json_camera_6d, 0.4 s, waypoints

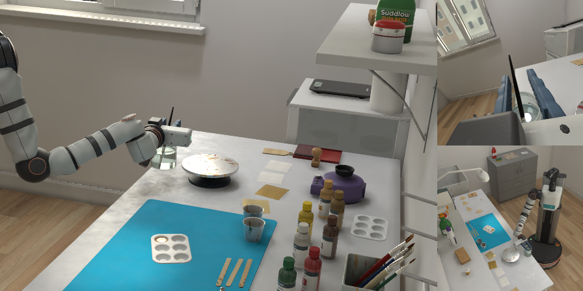R -155 -66 1808, 22 -35 91, 97 13 -19, 32. Camera 694, 5 -94 -34
{"arm": {"position": [-0.155, -0.066, 1.808], "rotation": [0.051, -0.928, -0.369, 0.974, 0.127, -0.185], "gripper": 0.032}}

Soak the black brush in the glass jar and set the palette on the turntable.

{"arm": {"position": [-0.154, -0.053, 1.767], "rotation": [0.056, -0.948, -0.313, 0.980, 0.113, -0.165], "gripper": 0.072}}
